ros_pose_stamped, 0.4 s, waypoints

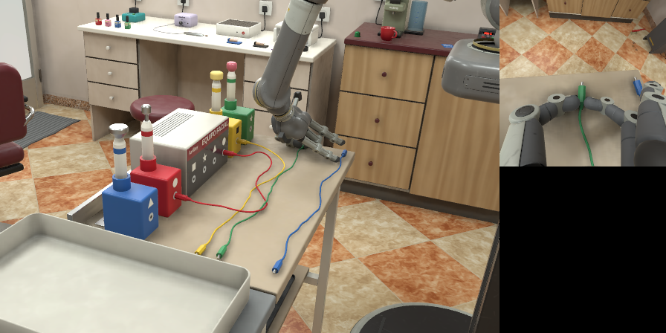R 540 -109 10, -19 -62 -76, -98 13 14, 6, tips 0 -17 158, 30 111 168, 0 12 160, -30 116 165. Camera 77 1376 651, 36 -83 -42, -91 -42 5
pose: {position: {x: 0.5397, y: -0.1090, z: 0.0097}, orientation: {x: 0.636, y: -0.689, z: 0.175, w: 0.299}}
gripper: {position: 0.0060}
thumb: {thumb_x: 0.0000, thumb_y: -0.0171, thumb_z: 0.1582}
index: {index_x: 0.0303, index_y: 0.1113, index_z: 0.1680}
middle: {middle_x: 0.0000, middle_y: 0.0122, middle_z: 0.1597}
ring: {ring_x: -0.0303, ring_y: 0.1156, ring_z: 0.1646}

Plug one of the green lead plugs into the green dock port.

pose: {position: {x: 0.5405, y: -0.1098, z: 0.0238}, orientation: {x: 0.643, y: -0.683, z: 0.185, w: 0.293}}
gripper: {position: 0.0000}
thumb: {thumb_x: 0.0000, thumb_y: 0.0032, thumb_z: 0.1442}
index: {index_x: 0.0303, index_y: 0.1090, index_z: 0.1695}
middle: {middle_x: 0.0000, middle_y: -0.0188, middle_z: 0.1354}
ring: {ring_x: -0.0303, ring_y: 0.1085, ring_z: 0.1696}
